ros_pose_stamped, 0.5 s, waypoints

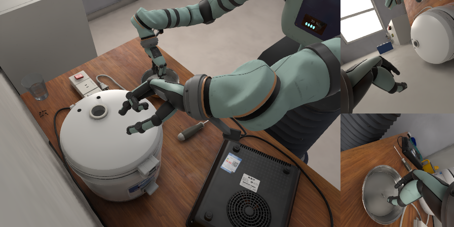R 405 -387 61, 14 -1 -99, 10 100 0, 16, tips 12 19 105, 13 59 105, 5 36 62. L 723 -47 427, 85 -25 -47, 28 96 0, 15, tips 13 -20 104, 13 -59 105, 5 -37 62. Camera 834 185 778, -39 -45 -80, -76 65 1
right_pose: {position: {x: 0.4047, y: -0.3872, z: 0.0614}, orientation: {x: 0.050, y: 0.996, z: -0.003, w: 0.070}}
right_gripper: {position: 0.0160}
right_thumb: {thumb_x: 0.0124, thumb_y: 0.0192, thumb_z: 0.1047}
right_index: {index_x: 0.0127, index_y: 0.0592, index_z: 0.1054}
right_middle: {middle_x: 0.0053, middle_y: 0.0363, middle_z: 0.0618}
left_pose: {position: {x: 0.7234, y: -0.0470, z: 0.4270}, orientation: {x: 0.122, y: 0.848, z: -0.073, w: 0.510}}
left_gripper: {position: 0.0154}
left_thumb: {thumb_x: 0.0128, thumb_y: -0.0199, thumb_z: 0.1044}
left_index: {index_x: 0.0126, index_y: -0.0590, index_z: 0.1050}
left_middle: {middle_x: 0.0050, middle_y: -0.0368, middle_z: 0.0625}

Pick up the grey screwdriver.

right_pose: {position: {x: 0.4051, y: -0.3869, z: 0.0857}, orientation: {x: 0.048, y: 0.997, z: -0.004, w: 0.068}}
right_gripper: {position: 0.0153}
right_thumb: {thumb_x: 0.0123, thumb_y: 0.0196, thumb_z: 0.1048}
right_index: {index_x: 0.0125, index_y: 0.0591, index_z: 0.1054}
right_middle: {middle_x: 0.0052, middle_y: 0.0365, middle_z: 0.0622}
left_pose: {position: {x: 0.7235, y: -0.0460, z: 0.4268}, orientation: {x: 0.121, y: 0.847, z: -0.074, w: 0.512}}
left_gripper: {position: 0.0151}
left_thumb: {thumb_x: 0.0130, thumb_y: -0.0199, thumb_z: 0.1044}
left_index: {index_x: 0.0124, index_y: -0.0592, index_z: 0.1050}
left_middle: {middle_x: 0.0050, middle_y: -0.0367, middle_z: 0.0628}
